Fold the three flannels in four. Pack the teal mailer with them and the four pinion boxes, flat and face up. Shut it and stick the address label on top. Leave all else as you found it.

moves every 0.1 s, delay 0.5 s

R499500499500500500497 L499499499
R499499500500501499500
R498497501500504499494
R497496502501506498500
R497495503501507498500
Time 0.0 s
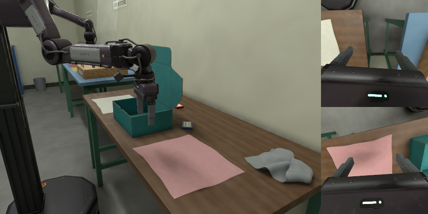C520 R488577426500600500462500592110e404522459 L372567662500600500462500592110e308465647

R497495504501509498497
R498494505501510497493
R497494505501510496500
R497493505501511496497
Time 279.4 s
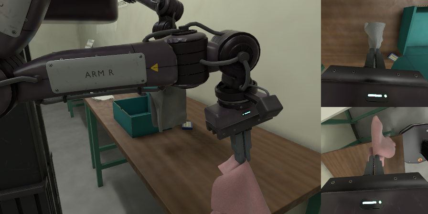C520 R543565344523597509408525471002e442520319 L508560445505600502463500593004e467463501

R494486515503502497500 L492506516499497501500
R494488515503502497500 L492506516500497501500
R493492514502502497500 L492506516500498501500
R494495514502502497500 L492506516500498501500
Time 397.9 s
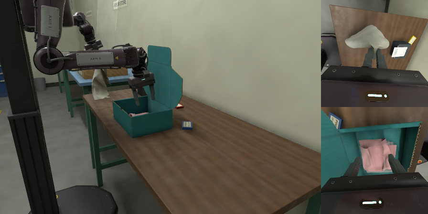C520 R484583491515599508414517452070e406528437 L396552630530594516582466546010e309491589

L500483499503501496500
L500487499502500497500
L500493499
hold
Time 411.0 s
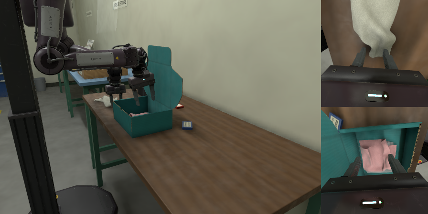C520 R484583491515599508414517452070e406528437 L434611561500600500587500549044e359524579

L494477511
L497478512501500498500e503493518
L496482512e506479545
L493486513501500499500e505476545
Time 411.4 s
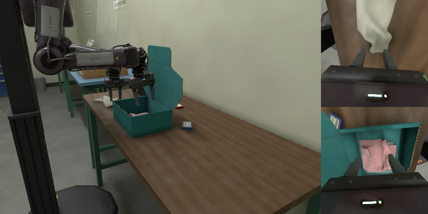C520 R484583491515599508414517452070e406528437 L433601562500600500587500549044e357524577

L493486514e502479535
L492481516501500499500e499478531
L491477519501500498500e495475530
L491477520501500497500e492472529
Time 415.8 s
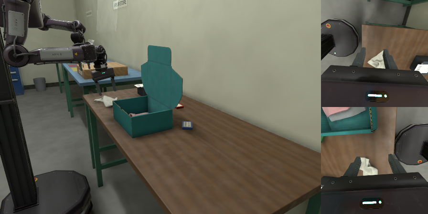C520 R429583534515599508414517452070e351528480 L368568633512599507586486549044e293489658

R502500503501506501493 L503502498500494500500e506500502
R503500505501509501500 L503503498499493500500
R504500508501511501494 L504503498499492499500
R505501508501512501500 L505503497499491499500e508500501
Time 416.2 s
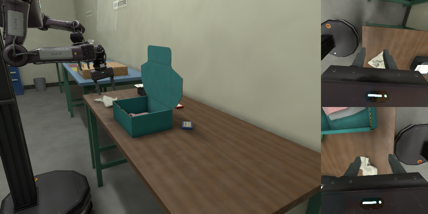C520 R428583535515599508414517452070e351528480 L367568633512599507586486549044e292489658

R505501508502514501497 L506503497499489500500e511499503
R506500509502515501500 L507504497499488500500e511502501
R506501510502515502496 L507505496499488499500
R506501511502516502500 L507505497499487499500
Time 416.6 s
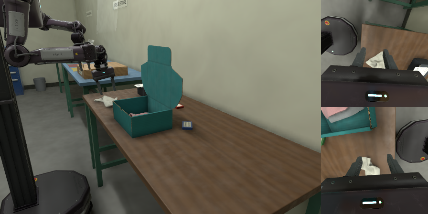C520 R430583536515599508410517460063e351528481 L369569633511599507583487555044e294489658

R505501511502517502497 L507506497499486499500
R506501511502517501500 L508506497498485499500
R506501511502516501496 L508506496498484499500
R506501510503516502500 L509506495499484500500e513505499
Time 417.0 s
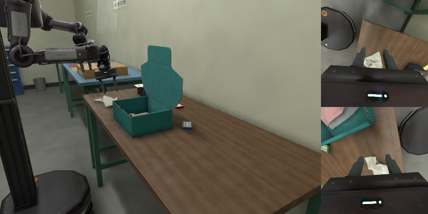C520 R432584541515599507403516480056e355529483 L372571632511599507572487568044e298489658

R505502510503516502497 L509506495499484500500e515502500
R505501510502515501500 L510506496498483499500e513504498
R503501509501514501500 L510507496498483499500
R502502508501513501500 L510507496498483499500
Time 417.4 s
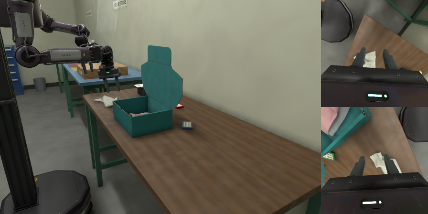C520 R435585546513599506401513506049e358529486 L375574631511599507556488582044e301493656

R502503508501513501500 L509507496498482499500
R502503509501513502500 L510507496498482499500
R502504509501513502500 L510507496499482499500
R502505509501513501500 L510507496499482499500
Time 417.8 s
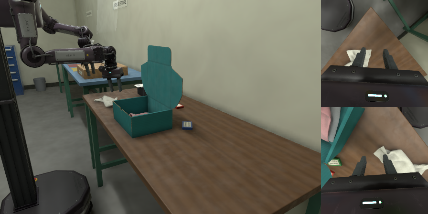C520 R438586551512599507405510530042e362530490 L380577630510599507533490594044e307495655

R502506508501513501500 L510507495498482499500
R501507508501513501500 L510507495498482499500
R501506509501513501500 L510507496498482499500
R501506509501513502500 L510507496498482499500
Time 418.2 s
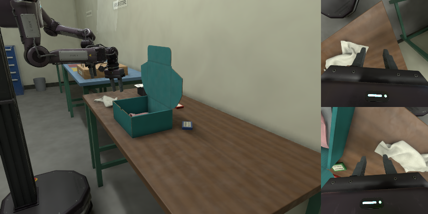C520 R439587555511599505413507549042e365530493 L384581628509599506506493600044e311499653

R501506509501512502500 L510507495498482499500
R500506508501511501500 L509507496499483499500
R500506506501511500500 L509506496499484499500
R500505505501509501500 L509506496498484499500
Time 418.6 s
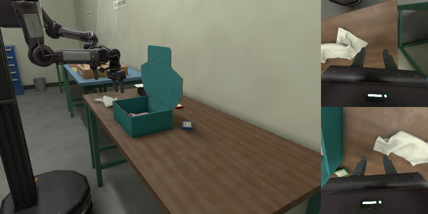C520 R441590560510599504425505566042e368529496 L389584627508599506478496597044e315503649

R500504505501508501500 L509506496498484499500
R501503505501507501500 L508506496499485499500
R500502504501505500500 L508506497499486499500
R500501501500503500500 L507505497499487499500
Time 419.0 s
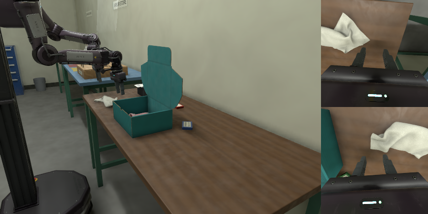C520 R441593564508600504438502579042e370529500 L394588625508600506452499588044e318506645

L507504496499487499500
R499499499 L507504497499488500500
L506504497499489500500
L505503497499490499500
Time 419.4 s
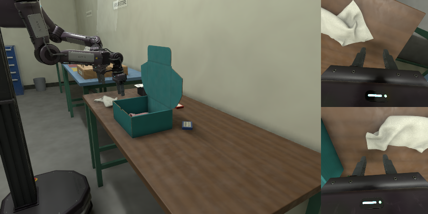C520 R442595566507600504449500586042e371528503 L398591624508600505432502573044e321509641

L504503497499492499500
L503502498499493499500
L503502498499494500500
L502501498500496500500
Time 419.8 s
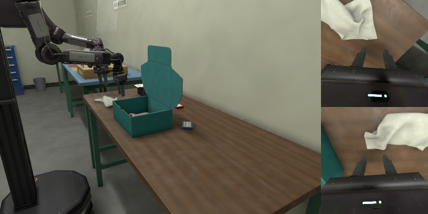C520 R442596567508600504451500587042e372528503 L401594623507600505419503558044e324511638

hold
hold
hold
hold
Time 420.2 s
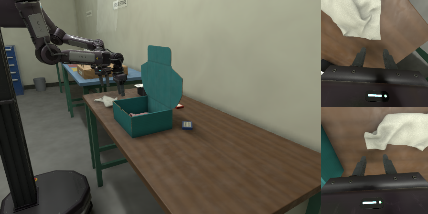C520 R442596567508600504451500587042e371528503 L404595622508600504412505547044e325512636

hold
L499499500
hold
L499499500
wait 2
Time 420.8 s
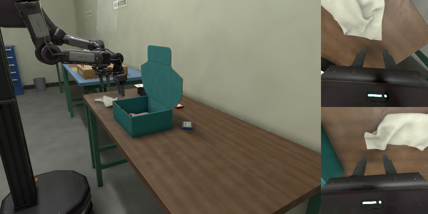C520 R442596567508600504451500587042e371528503 L404596622507600504410505543044e326513635

hold
R499505499500500501500 L497497501500502499500
R498510498499500502500 L495496504501504499500
R497514498499500502500 L494495506501505499500
R497517499499500503500 L492494508501506499500
R496519499498500503500 L491494509501507499500e494492511
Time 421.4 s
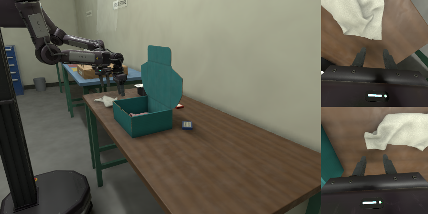C520 R442596567508600504451500587042e371528503 L404596622507600504410505544044e325513635

R496519498498500503500 L491493510501508499500
R498517498499500502500 L491492511501509499500
R498515498499500501500 L489492511501510499500
R499512499 L488492512501510499500
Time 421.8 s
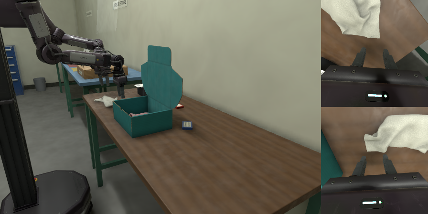C520 R441600567505600503451500587042e372528505 L403594624509600505412506548044e323512637

R499509499 L488491513502510498500
R499508499 L488491513502510498500
R499508499 L487491513501511499500
R500506499 L488491513501511499500
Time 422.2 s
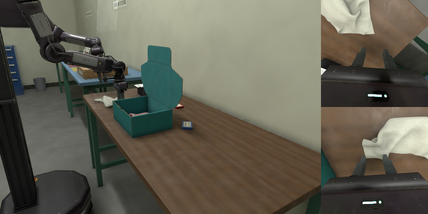C520 R440609566500600500451500587042e375527508 L399592629511599505419506558044e319509642

R500504498500500500494 L488490514502511498500
R500503498 L488491513502511498500
R499503498500500500490 L489491512501510499500
L490491512501510499500
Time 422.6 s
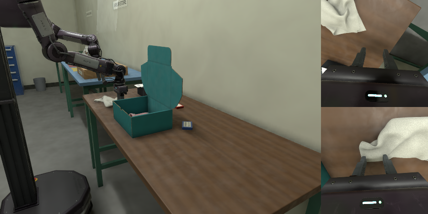C520 R440614566500600499451501587042e376526510 L394588635514599505430506571044e311505648

R499503498500500500490 L490492512501510498500
R500503497500500500493 L490493511501509499500
R499503497500500500490 L491493509502508499500
L492493508502507499500
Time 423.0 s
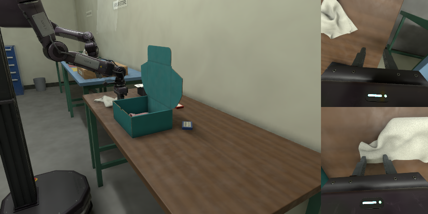C520 R440615567500600500451500587042e377526511 L388584641518598504443506582044e304500652

R499503497500500500494 L492494507501506499500
L494495506501505499500
L495496504500504499500
L497497502
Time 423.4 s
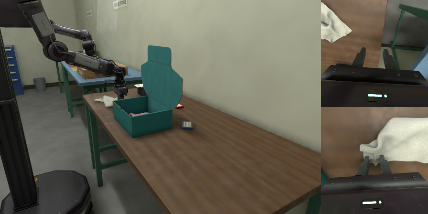C520 R440615567500600500451500587026e377526511 L384581647520598503456506590044e298494655

L500498500500501500500
hold
R499503497500500500495
hold
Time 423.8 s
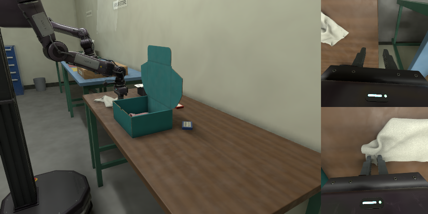C520 R440615567500600500451500587015e377526511 L381579651522598503465505594044e294490657

R499503497500500501495
hold
R498503497500500500496
hold
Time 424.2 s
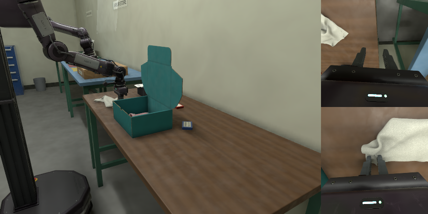C520 R440615567500600500451500587015e377526511 L380578652522597502467505594044e293489657

hold
hold
hold
hold
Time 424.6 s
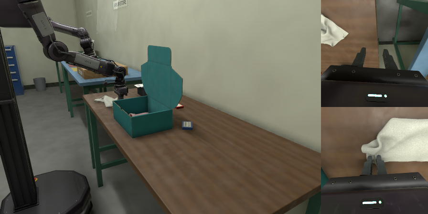C520 R440615567500600500451500587006e377526511 L380578652522597502467505594044e293489657

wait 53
L500499498
hold
hold
hold
R499502497
R499500497
R499499497
R499497497499500500495
R499493499500500500500
R498489501501500499500
R497485503501500498500
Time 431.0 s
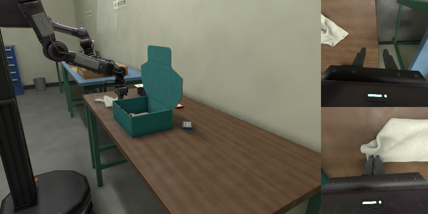C520 R440615567500600500451500587005e377526511 L380578652522597502467505594044e293489657

R496482504501500498500
R496479506502500497500
R495477508502500497500
R494475509502500496500
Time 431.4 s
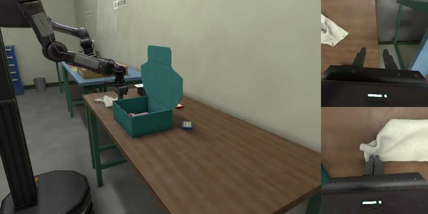C520 R440613567500600500451500587002e376526510 L381578652522597502467505594044e293489657

R494474510503500496500
R494474510503500496500
R494474511502501496500
R493475511502500496500
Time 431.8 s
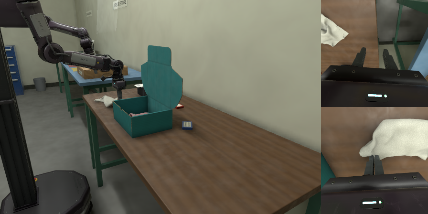C520 R438605569504600502451500587002e373527507 L380578652522597502467505594044e293489657

R493475511503500496500
R493476512503500497500
R492477514503500497500
R492477516504500497500
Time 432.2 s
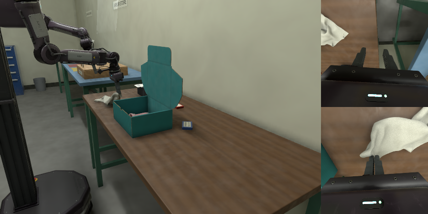C520 R436593575511599506451500587002e370528504 L380578652522597502467505594044e293489657

R491477517504500497500
R490476518504500497500
R489476518504500497500
R489476519504500497500
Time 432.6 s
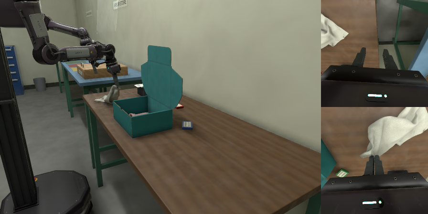C520 R433583580516598510452500588002e371529501 L381578652522597502467505594044e293489657

R489476520504500497500
R489477519504500497500
R489478518504500497500
R491478516504500497500
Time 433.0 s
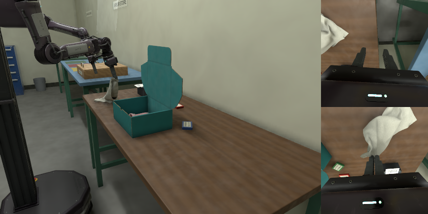C520 R429574588521597514451497587002e373528502 L381578652522597502467505594044e293489657

R492479514503500497500
R493479512503501497500
R494478512504501497500
R494478511504500497500
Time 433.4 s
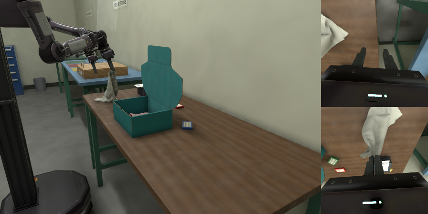C520 R424562598526594520451495587002e377527504 L381578652522597502467505594044e293489657

R494478510503500497500
R495478510503500497500
R496479510503500498500
R496481509503500498500
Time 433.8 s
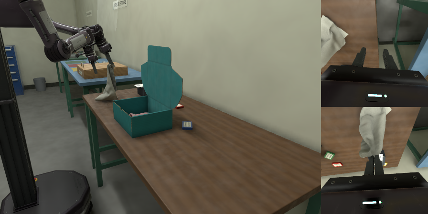C520 R421553605531592525452493587002e382525507 L381578652522597502467505594044e293489657

R497484509503500497500
R498488508
R498492507502500498500
R499496507503501498500
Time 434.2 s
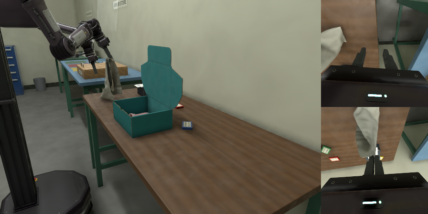C520 R419543610535589529452491587002e387523509 L381578652522597502467505594044e293489657

R502498507
R504499508502500499500
R506499510502500498500
R509499511502500498500
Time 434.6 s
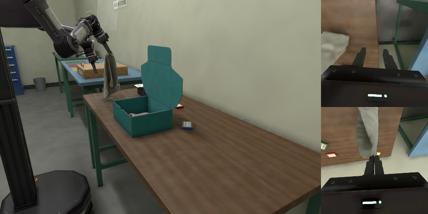C520 R418537615538587531451490587002e390521513 L381578652522597502467505594044e293489657

R510499511502500499500
R511499511502500499500
R511499511502500499500
R512499510502500499500
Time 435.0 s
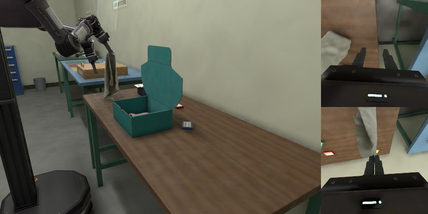C520 R419537619541585534452489587002e391520515 L381578652522597502467505594044e293489657

R511499510502500499500
R510499509502500499500
R509499508502500499500
R507499506
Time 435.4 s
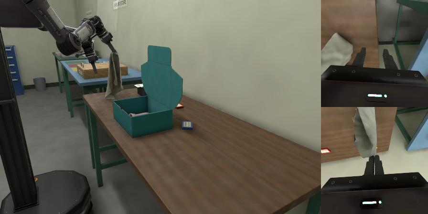C520 R424537625543583535452488587002e390518520 L381578652522597502467505594044e293489657

R506498504501500499500
hold
R500499499
hold
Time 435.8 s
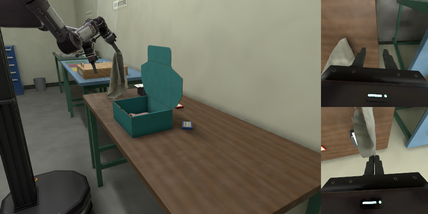C520 R429537630544582537452486587002e389517523 L381578652522597502467505594044e293489657

hold
hold
hold
R500499498
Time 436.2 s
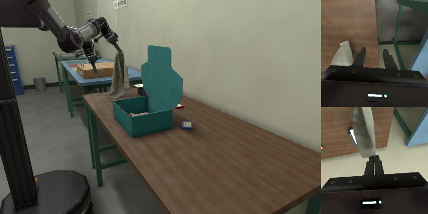C520 R432537632544581538452486586002e389516525 L381578652522597502467505594044e293489657

hold
hold
hold
hold
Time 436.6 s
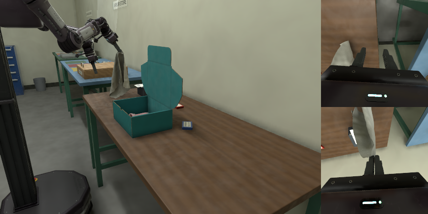C520 R432537632544581538452486586002e389516525 L380578652522597502467505594044e293489657

hold
hold
hold
hold
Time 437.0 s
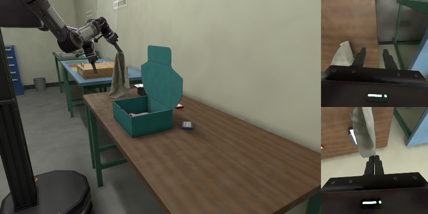C520 R432537632544581538452486586002e389516525 L381578652522597502467505594044e293489657

hold
hold
hold
hold
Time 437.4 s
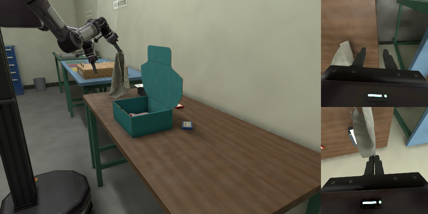C520 R432537632544581538452486586002e389516525 L381578652522597502467505594044e293489657

hold
hold
hold
hold
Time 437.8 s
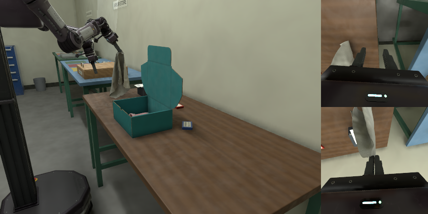C520 R432537632544581538452486586002e389516525 L381578652522597502467505594044e293489657

hold
hold
hold
hold
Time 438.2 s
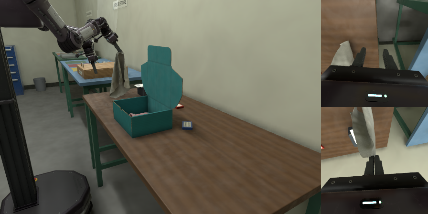C520 R432537632544581538452486586002e389516525 L381578652522597502467505594044e293489657

hold
hold
hold
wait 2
R497501496 L501500499
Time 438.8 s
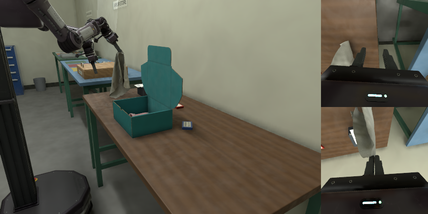C520 R432537632544581538452486586002e389516525 L381578652522597502467505594044e293489657

R495504495500500501500 L502500499500499500500
R493506494499500501500 L503499498
R491507494499500501500 L504499499
R490509493499500502500 L504500499500499500500
